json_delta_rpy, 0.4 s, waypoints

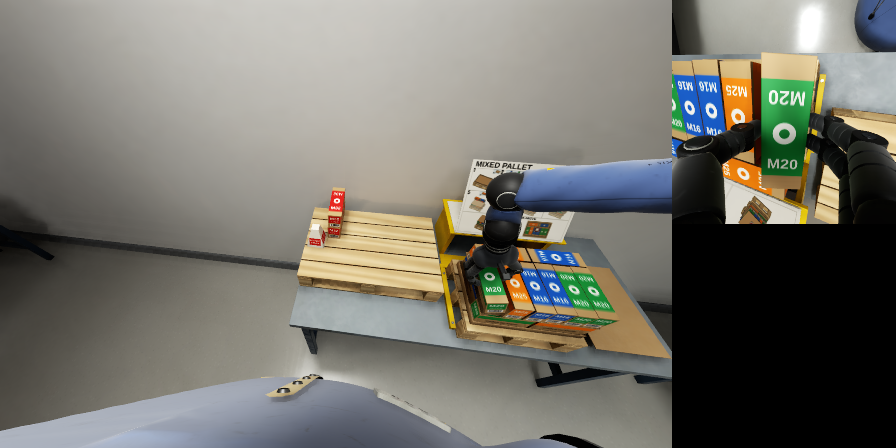R 590 -407 293, 3 -33 -94, -6 94 -33, 52, tips 0 -37 176, 15 37 178, -15 37 178. Base. Camera 133 8 997, 63 13 -77, 20 -98 -1

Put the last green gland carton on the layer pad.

{"arm": {"position": {"x": 4.5, "y": -4.7, "z": -25.8}, "rotation": {"roll": -0.1, "pitch": 0.0, "yaw": 0.0}, "grip": 0.24, "thumb": {"thumb_x": 0.0, "thumb_y": 17.4, "thumb_z": -4.5}, "index": {"index_x": 0.0, "index_y": -13.0, "index_z": -2.7}, "middle": {"middle_x": 0.0, "middle_y": -14.7, "middle_z": -3.0}}}
